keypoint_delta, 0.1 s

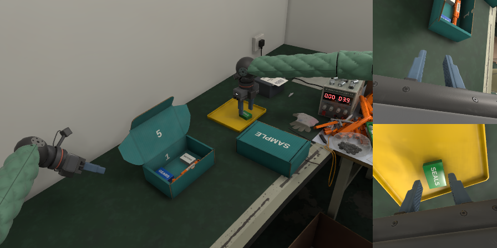R 193 761 1116, 0 100 0, 82 0 57, 48. L -355 652 686, 65 70 30, 67 -34 -66, 32. Base. Camera 1557, -6 59 81, 99 10 0

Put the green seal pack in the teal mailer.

R500524500504501504496501500 L500499500501501499501501499 B500500500
